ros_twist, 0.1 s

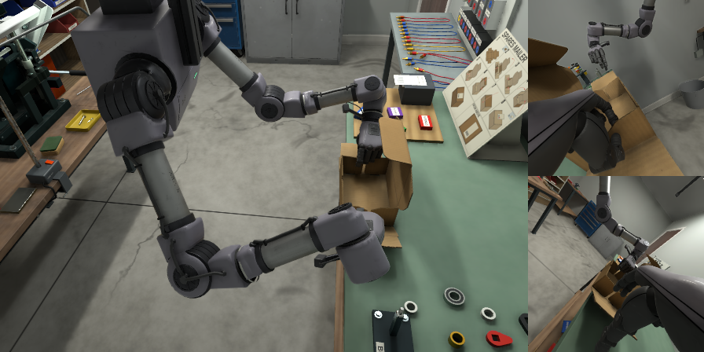R 497 -275 954, 18 28 -94, 2 96 29, 83, tips 15 -3 124, 25 95 125, 5 95 126, -11 40 66, -27 38 59. L 543 81 880, -14 -25 -96, 0 97 -25, 0, tips 16 -36 108, 21 -51 109, 5 -45 63, -12 -43 56, -28 -40 50. Base. Camera 367 -829 1660, -10 73 -67, 99 9 -5

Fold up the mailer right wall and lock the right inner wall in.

right_twist: {linear: {x: 0.024, y: -0.078, z: -0.059}, angular: {x: 0.08, y: 0.03, z: 0.04}}
right_gripper: {position: 0.077}
right_thumb: {thumb_x: 0.000, thumb_y: -0.025, thumb_z: 0.005}
right_index: {index_x: 0.000, index_y: -0.019, index_z: 0.002}
right_middle: {middle_x: 0.000, middle_y: -0.014, middle_z: 0.000}
right_ring: {ring_x: 0.000, ring_y: 0.000, ring_z: 0.000}
right_little: {little_x: 0.000, little_y: 0.000, little_z: 0.000}
left_twist: {linear: {x: 0.000, y: 0.000, z: 0.000}, angular: {x: 0.00, y: 0.00, z: 0.00}}
left_gripper: {position: 0.000}
left_thumb: {thumb_x: 0.000, thumb_y: 0.000, thumb_z: 0.000}
left_index: {index_x: 0.000, index_y: 0.000, index_z: 0.000}
left_middle: {middle_x: 0.000, middle_y: 0.000, middle_z: 0.000}
left_ring: {ring_x: 0.000, ring_y: 0.000, ring_z: 0.000}
left_little: {little_x: 0.000, little_y: 0.000, little_z: 0.000}
cmd_vel: {linear: {x: 0.000, y: 0.000}, angular: {z: 0.00}}
